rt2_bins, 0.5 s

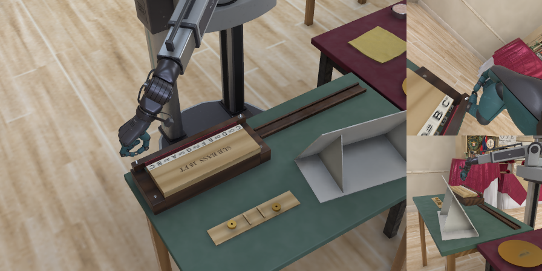R 448 -538 127, -1 -1 -100, 2 -100 1, 0, tips 19 36 104, 19 59 104, 7 32 73, -8 29 67, -17 31 59. Base. Camera 1574 -822 1334, -64 30 -71, 48 88 -7

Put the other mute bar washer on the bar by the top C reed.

0 126 126 112 128 128 128 255 128 128 128 128 128 128 128 128 128 128 128 128 128 128 128 128 128 128
